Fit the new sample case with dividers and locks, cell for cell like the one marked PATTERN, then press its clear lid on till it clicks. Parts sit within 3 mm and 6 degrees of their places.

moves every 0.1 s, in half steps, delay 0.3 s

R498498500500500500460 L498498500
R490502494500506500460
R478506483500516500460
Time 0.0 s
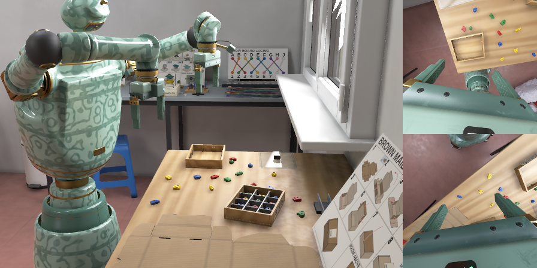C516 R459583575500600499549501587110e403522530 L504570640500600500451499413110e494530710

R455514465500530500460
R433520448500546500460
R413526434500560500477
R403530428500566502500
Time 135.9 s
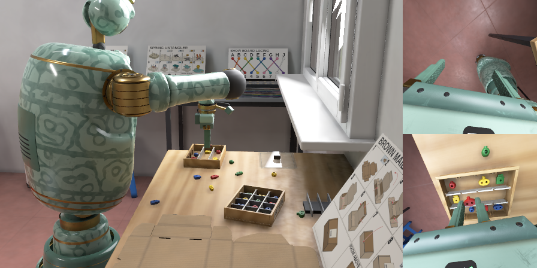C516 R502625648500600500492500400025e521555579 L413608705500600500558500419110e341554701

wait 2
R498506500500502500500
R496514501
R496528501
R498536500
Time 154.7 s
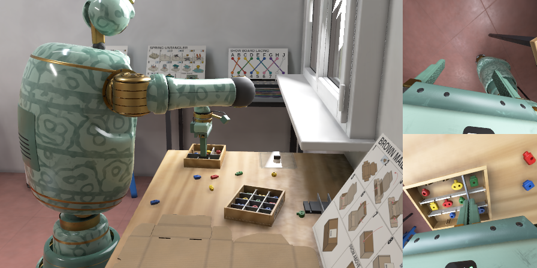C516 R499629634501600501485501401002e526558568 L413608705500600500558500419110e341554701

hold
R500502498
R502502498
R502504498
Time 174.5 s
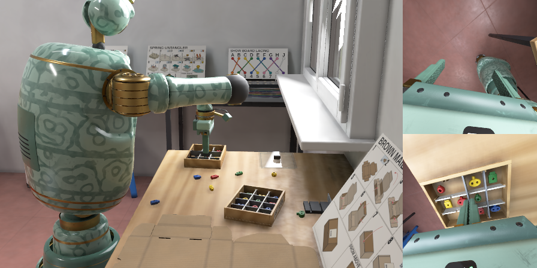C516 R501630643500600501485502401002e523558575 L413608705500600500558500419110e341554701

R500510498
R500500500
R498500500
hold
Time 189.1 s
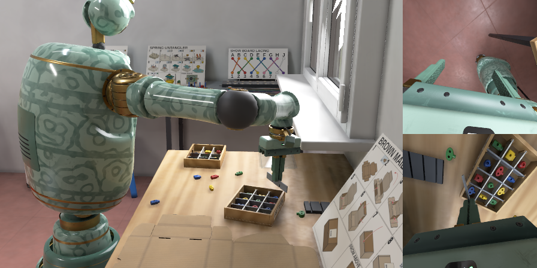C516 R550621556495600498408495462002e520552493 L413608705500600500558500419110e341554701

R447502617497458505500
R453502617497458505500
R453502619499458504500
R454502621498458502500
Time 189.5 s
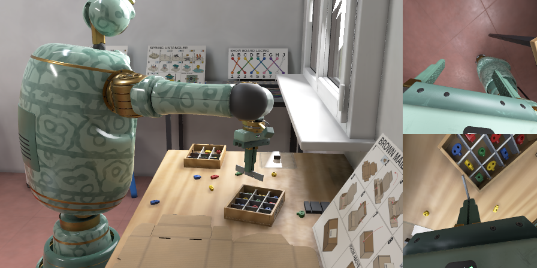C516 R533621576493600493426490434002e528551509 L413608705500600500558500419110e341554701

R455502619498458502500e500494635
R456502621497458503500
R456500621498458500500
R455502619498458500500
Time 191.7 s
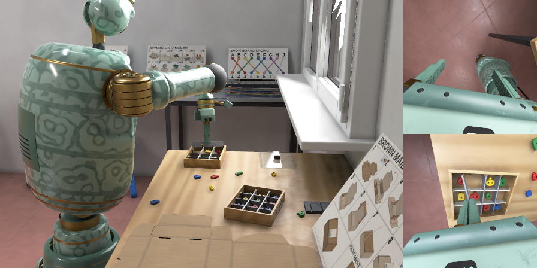C516 R502624654502598479512479403002e507553595 L413608705500600500558500419110e341554701

R500504498500522500500
R500502500500534500500
R500500498500538500500
R500502498500530500500
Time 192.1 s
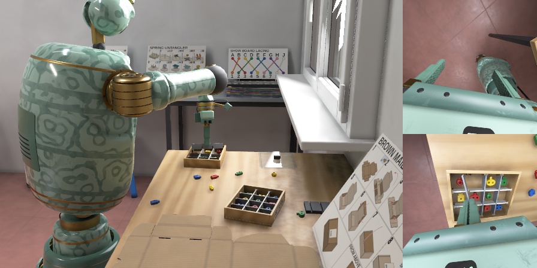C516 R502626654501598480507480402002e508554594 L413608705500600500558500419110e341554701

R500502498
R500504500
R500504500
R500504500
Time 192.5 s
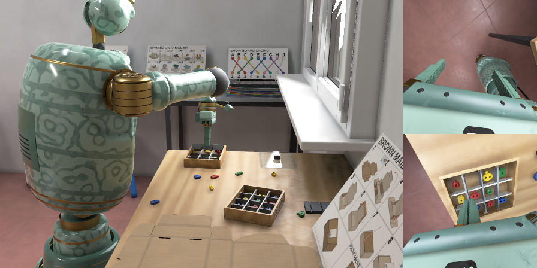C516 R502627653497598480485480403002e508555594 L413608705500600500558500419110e341554701

R500502500
R500500502
R501500504
hold
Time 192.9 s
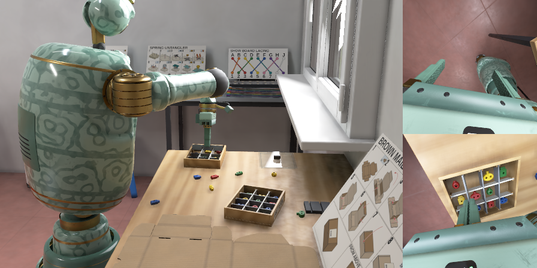C516 R502628654497598480485480403002e508556594 L413608705500600500558500419110e341554701

R498500502
R500500502502500500500
R500502502
R500502500506500499500
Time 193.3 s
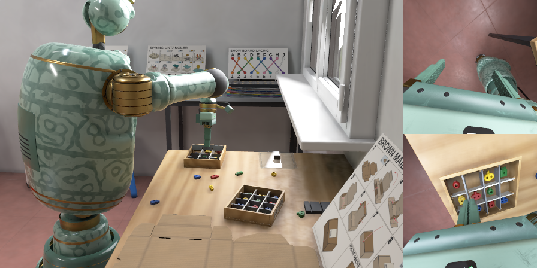C516 R502628654497598480485480403002e508556594 L413608705500600500558500419110e341554701

R499502496514500497500
R499502494521500495500
R499502494526500496500
R499504494524500497500
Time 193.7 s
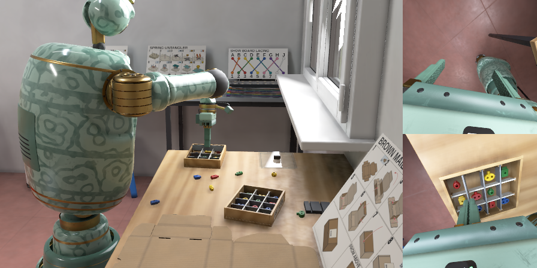C516 R502628654498599483485483403002e508557594 L413608705500600500558500419110e341554701

R499506496514500499500
R498506498
R498504498
R498502498
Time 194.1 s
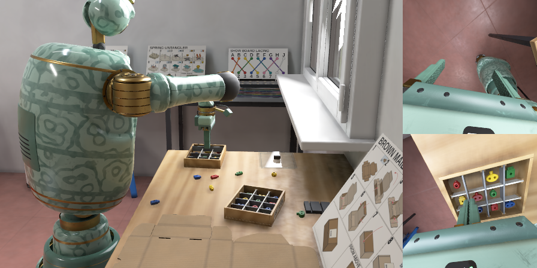C516 R502629653501600500484501401002e517557585 L413608705500600500558500419110e341554701

hold
R498500498
R500502498
hold
R502502498
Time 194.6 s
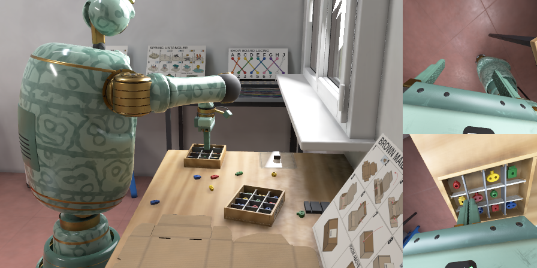C516 R502630653500600501484501401002e517558584 L413608705500600500558500419110e341554701

hold
R502504498
R500506498
hold
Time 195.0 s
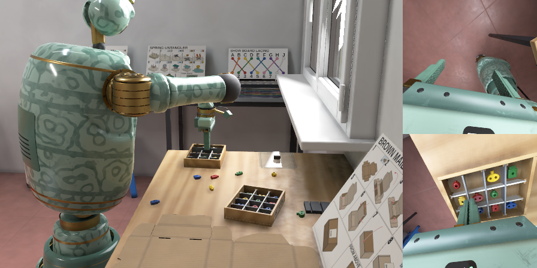C516 R502630653500600501484501401002e517558584 L413608705500600500558500419110e341554701

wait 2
R500504498
R500502498500502498500
R500504498
hold
R502506498
hold
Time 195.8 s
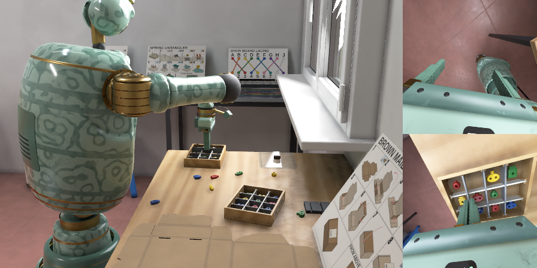C516 R502630653500600501484501401002e517558584 L413608705500600500558500419110e341554701

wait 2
R502508498
hold
R500508498
R500510498
R500512498
R500514498
R502514498
R498500498
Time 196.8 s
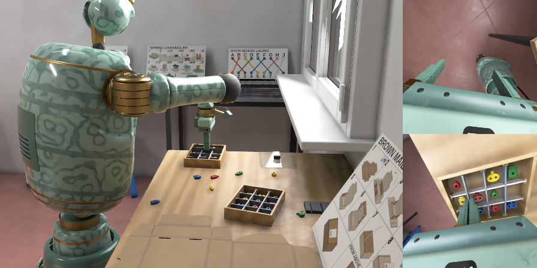C516 R502630653500600501484501401002e517558584 L413608705500600500558500419110e341554701

hold
R498500500500500500500
hold
hold
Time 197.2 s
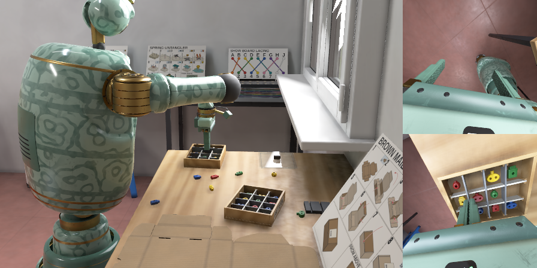C516 R502630653501600501484501401002e517558584 L413608705500600500558500419110e341554701

hold
R498500498500500500500
R496502499
R498502498
R500504498
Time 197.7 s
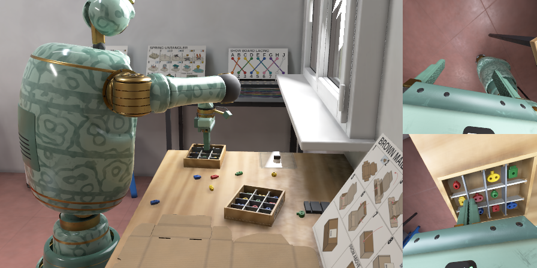C516 R501630654501600501484501401002e517558584 L413608705500600500558500419110e341554701

hold
hold
hold
R500504498
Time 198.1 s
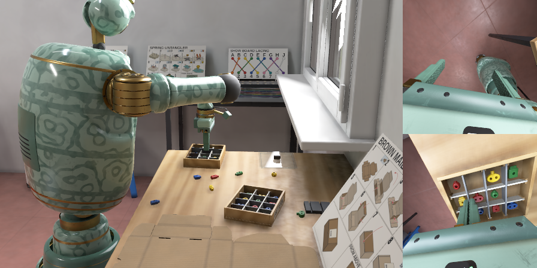C516 R501631654501600501484501401002e517559584 L413608705500600500558500419110e341554701

R500508498
hold
R500502500500500500510
hold
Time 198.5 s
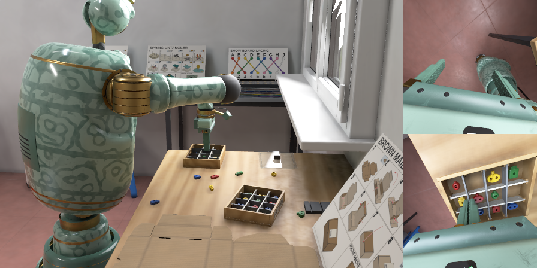C516 R501631653501600501484501401002e517559584 L413608705500600500558500419110e341554701

hold
hold
hold
hold
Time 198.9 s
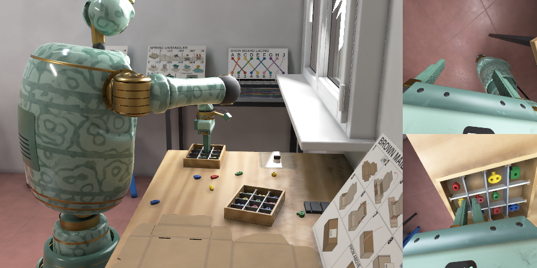C516 R501632653501600501484501401012e517560584 L413608705500600500558500419110e341554701

R500482498 L511502487500510500460
R499462494 L526506471500522500460
R505444476 L548510448500540500460
R511440450 L562514430500554500500
R520454416 L577518417500566500500
R524474388 L584520409500570500460
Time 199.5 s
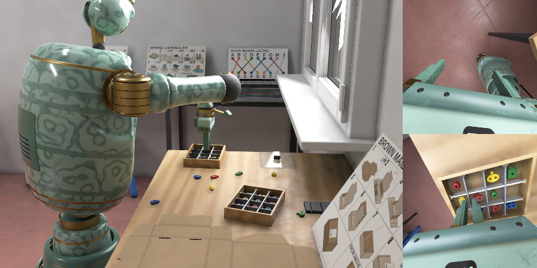C516 R501629653501600501484501401012e518557583 L416609702500600500552500414110e344554702

R527484375498500502500 L585520405500574498460e635502533
R528486372 L582518399500574498460
R526486373 L575516397500574498484
R526486371 L570516392498574500500
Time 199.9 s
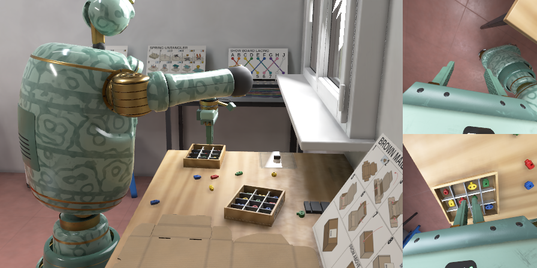C516 R505619637501600502484502401012e526550568 L432613686499600500509500400070e365554711

R526486371 L562514387500574500500
R526486373496500501500 L556512385500574498500
R526486373 L553510383498574498500
R526486373 L553510381498574498500
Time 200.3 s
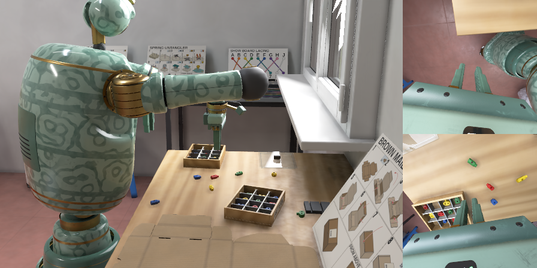C516 R512616611501600502484502401012e533548541 L448617665499600500456500410024e396555713

R526488373e453496367 L553510381500574498500e617530420
R526486373 L553510381500574498500e607534410
R526486373 L553510381500574500500e597534402
R527488375 L551512384500572500500
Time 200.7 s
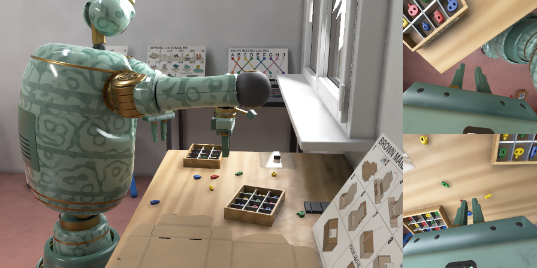C516 R518613585501600501484501401012e529546513 L460620640499600500416499446024e425559703

R525488384 L549510390500568498500
R521488395 L544508404498560498500
R516492418498500500500 L535506426498546498500
R512494446 L524504453500530498500
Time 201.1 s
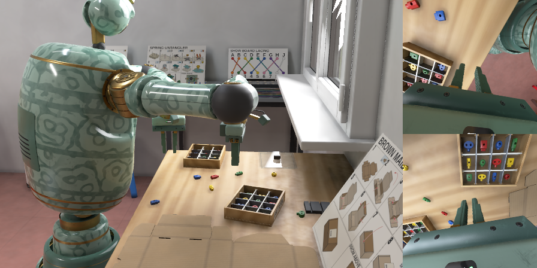C516 R524610558501600501484501401012e514549486 L472622615499600501400499498024e447566682

R506496474 L514502478500516498500
R502498491
hold
hold
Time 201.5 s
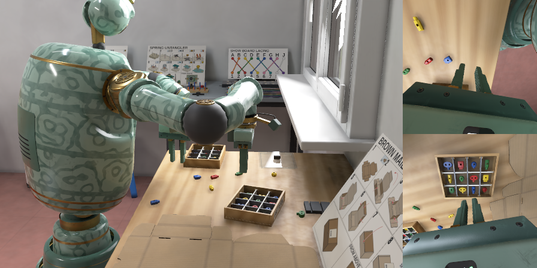C516 R528608541500600500484500401012e501555474 L479624599499600500405499532024e455570667

B500500499
B499501494
B498502483
B497503470
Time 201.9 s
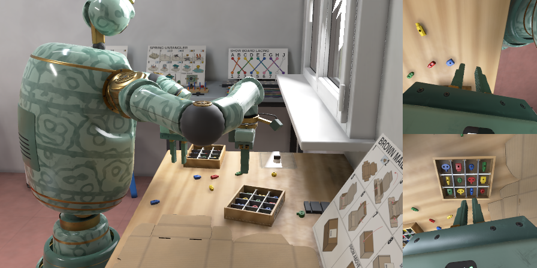C516 R529608540500600500484500401012e500556473 L480624598500600500406500534024e455570666

B495505458
B494506447
B493507438
B493508431
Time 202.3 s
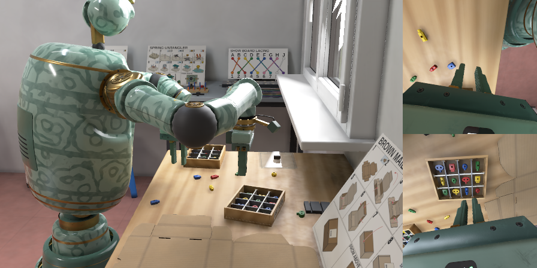C516 R526608534500600500479500402012e494556469 L480624595500600500408500539024e459570664

B492509426
B492509423
B491509422
B491509422
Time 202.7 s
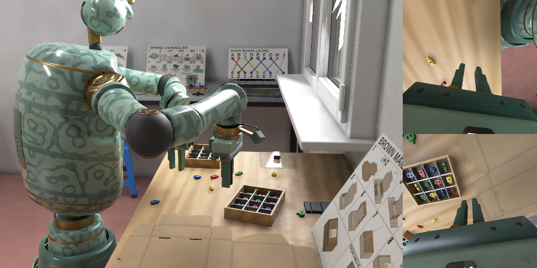C516 R514608514500600500462500407012e471556455 L479624581500600500416500554024e470570653

B492509426
B493508432
B493507439
B494506448
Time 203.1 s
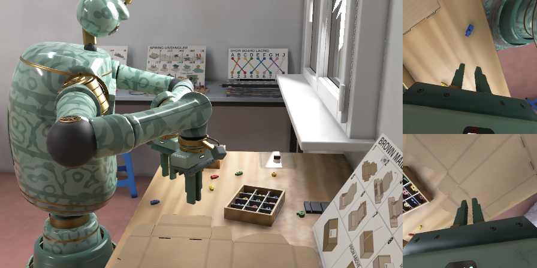C516 R492608491500600500442500418012e437556443 L473624565500600500431500572024e481570636

B496505459
B497503472
B498502484
hold
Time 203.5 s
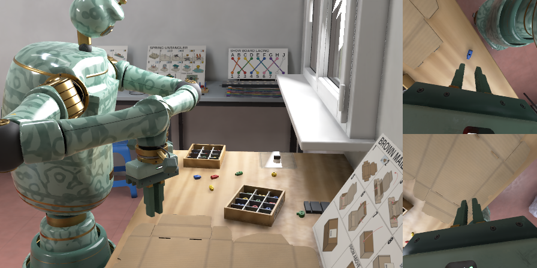C516 R471608476500600500428500430012e408556440 L466624552500600500445500584024e487570621

hold
hold
hold
hold
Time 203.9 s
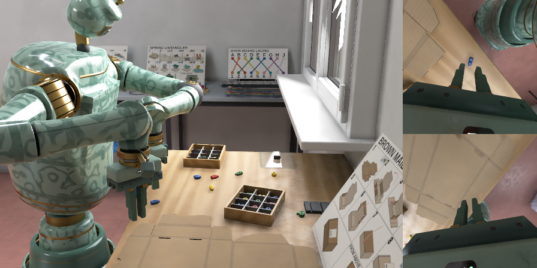C516 R464608473500600500424500435012e399556440 L464624549500600500450500587024e489570616

L498514502
L498530502500502500500
L498544502500504500500
L498552502
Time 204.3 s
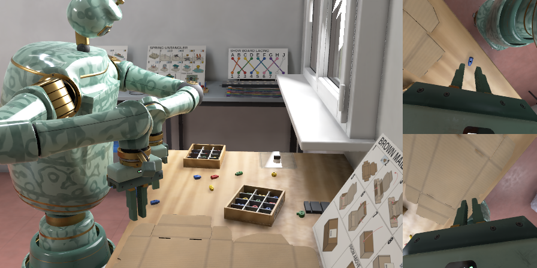C516 R465608473500600500424500435012e400556440 L464624549500600500450500586024e489570617

L498546502
L500534500
L500518500
hold
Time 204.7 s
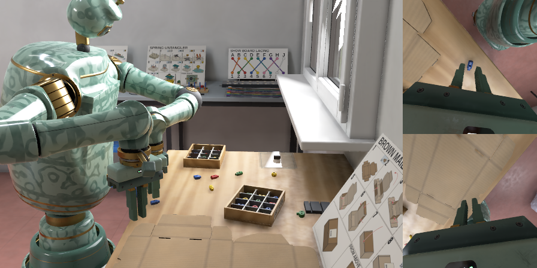C516 R465608473500600500424500434012e400556440 L464632550500600500451500587024e487577618

hold
L500498500500502500485
hold
hold
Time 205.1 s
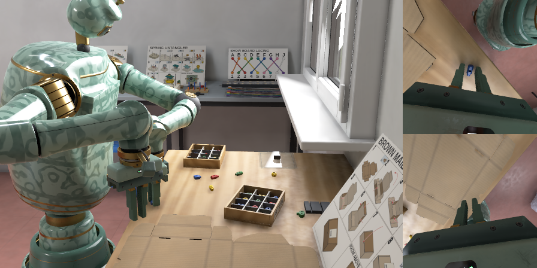C516 R465608473500600500424500434012e400556440 L464637550500600500451500587024e486580618

hold
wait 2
L498482500
L498464502
L504442509e514462507
